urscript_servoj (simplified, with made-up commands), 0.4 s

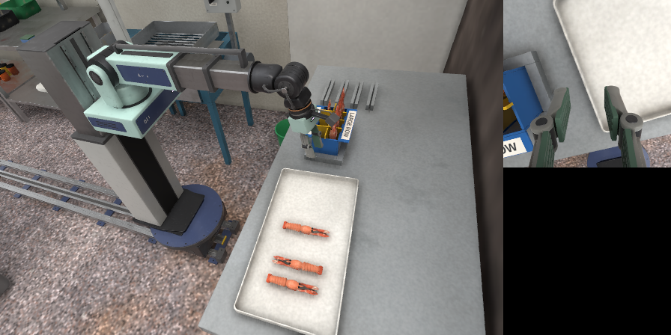R joints 6 94 101 107 1 -79 10, 770 -74 152, 25 -1 -97, -27 -96 -6, 33. Torso joints 700. Base. Camera 929 -712 799, -35 59 -73, 92 37 -15
servoj([0.1064, 1.6331, 0.101, 0.107, 0.0151, -1.3777, 0.1701])
rq_move(167)
set_torso([0.700])
set_base([0.000, 0.000, 0.0000])

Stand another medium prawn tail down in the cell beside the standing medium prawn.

servoj([0.2220, 1.5813, 0.180, 0.186, -0.0564, -1.7604, -0.1389])
